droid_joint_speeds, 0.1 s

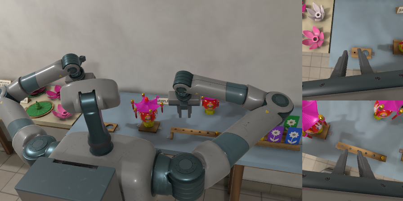R joints 94 42 -74 133 -99 99 81, 533 -162 182, 41 5 -91, 13 -99 0, 30. L joints 94 59 -69 125 -98 102 72, 567 330 220, 41 7 -91, 18 -98 0, 30. Torso joints 574. Base. Camera -435 -322 928, 79 26 -56, 26 -96 -8

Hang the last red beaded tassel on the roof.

[-0.18, 0.55, -0.06, 0.06, -0.19, -0.18, -0.18, 0.77, 0.00, 0.00, 0.00, 0.00, 0.00, 0.00, 0.00, 0.77, -0.002, 0.000, 0.000, 0.00]
